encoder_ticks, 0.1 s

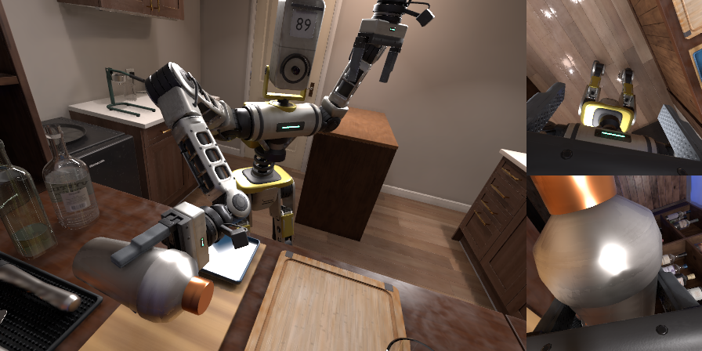R joints -44 138 12 98 -149 82 46, 539 -542 1159, 47 -88 -2, -7 -6 100, 77. L joints 160 5 -121 56 158 -115 48, 339 49 1403, 0 0 -100, 0 -100 0, 110. Torso joints 442. Base. Camera 806 -524 1465, -74 46 -48, 47 87 11
1545,3622,2185,3163,355,2982,2575,77,3868,2104,673,2691,3848,736,2589,110,442,0,0,2048

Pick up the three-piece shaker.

1536,3619,2198,3158,338,3002,2495,67,3869,2107,673,2696,3848,739,2590,110,443,0,0,2048
